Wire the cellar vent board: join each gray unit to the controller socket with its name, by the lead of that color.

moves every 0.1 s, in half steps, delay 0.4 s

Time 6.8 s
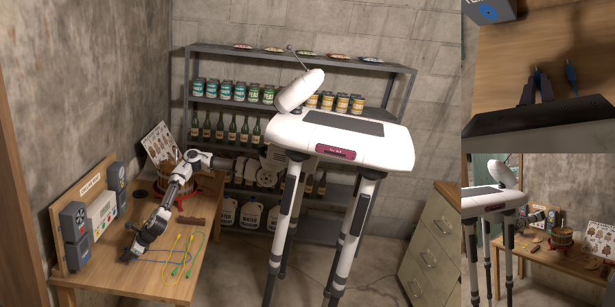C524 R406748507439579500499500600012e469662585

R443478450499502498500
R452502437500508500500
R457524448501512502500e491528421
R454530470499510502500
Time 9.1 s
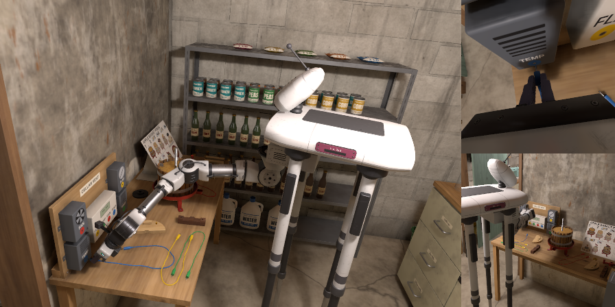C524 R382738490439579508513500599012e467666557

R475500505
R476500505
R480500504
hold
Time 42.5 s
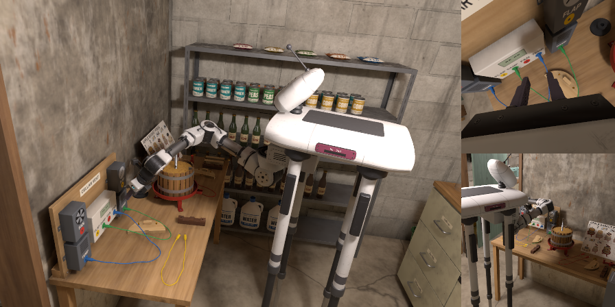C524 R409691544451583527549501587035e484634607

R559522468487536485500e489496478
R559530468490536488500e487500479
R561540474493538492500e487510483
R561548482498538494500
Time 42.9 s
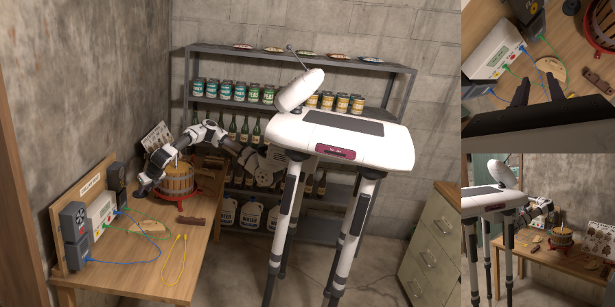C524 R423688542466589531571503571035e483634605

R560556491503538497500
R556562498508538498500
R552566507513538500500
R551570512516536504500e485516477
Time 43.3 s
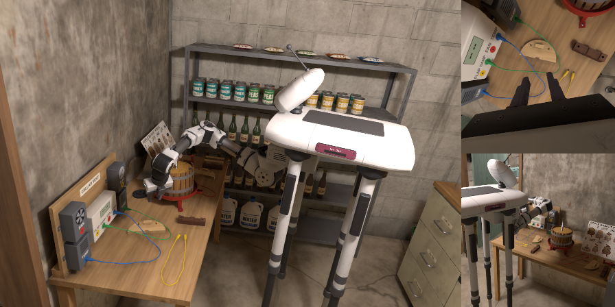C524 R436695536481593532587501549035e480635601

R551572516518534505500e486508475
R549572517518534503500e485510469
R541578519516530504500e486504467
R533582521513524502500e487510470
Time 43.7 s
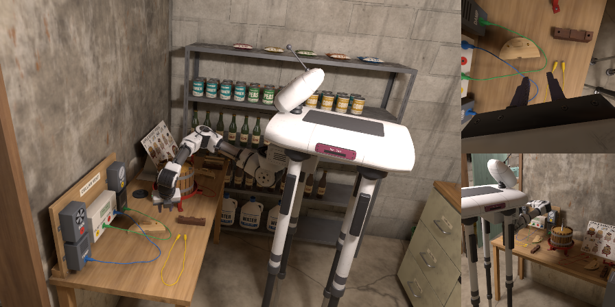C524 R448709537491590543597498523035e477640597

R520572519507514502500
R508556512
R502530508
R499508502
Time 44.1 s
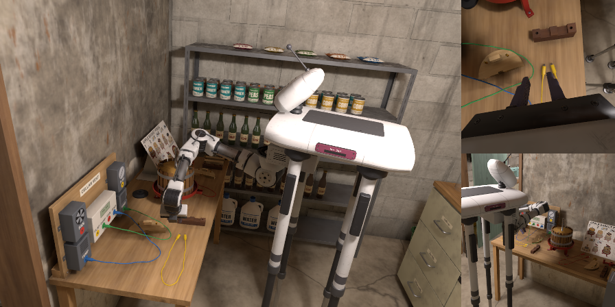C524 R457725541500584555600500500035e474642590

R500500500
hold
R499504502500500500493
R496528516
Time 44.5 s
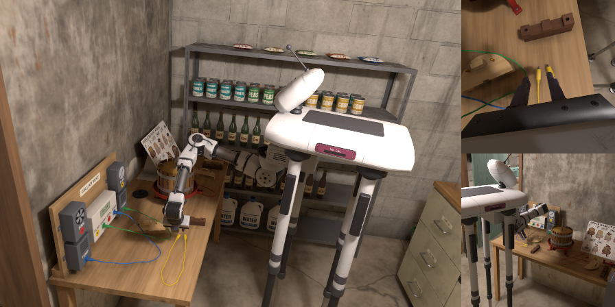C524 R459735543502583556600501496035e473646590

R493552527499500498500
R494562523e497528505
R498556513e496528499
R499542504e496524493
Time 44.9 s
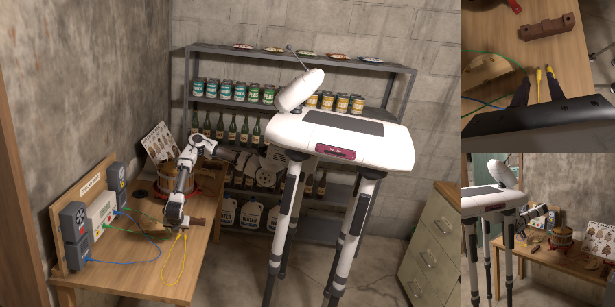C524 R459737544502583556600501496035e473648591

R500528500e496518495
R500514500
hold
hold
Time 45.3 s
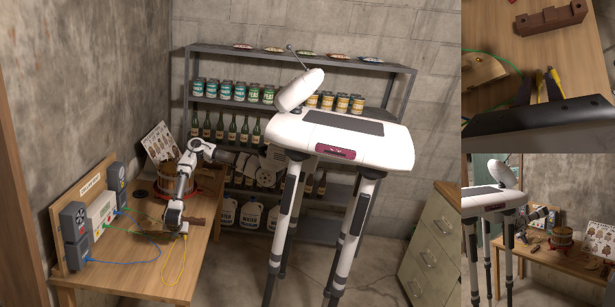C524 R458749548503583556600500496028e472654591

R500506500500500500472
hold
hold
hold
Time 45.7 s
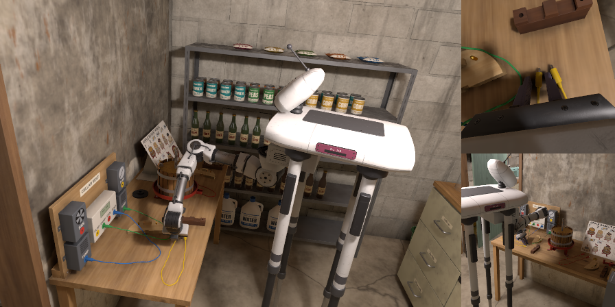C524 R458750548503583556600500496028e472655591

hold
hold
hold
hold
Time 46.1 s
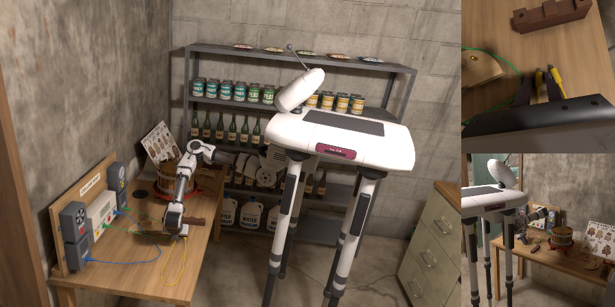C524 R458750548503582557600500496015e472655591

R500480500
R497454497498498501500
R488428481498488501500
R479416458499476498500e501446477
R470418442499468498500
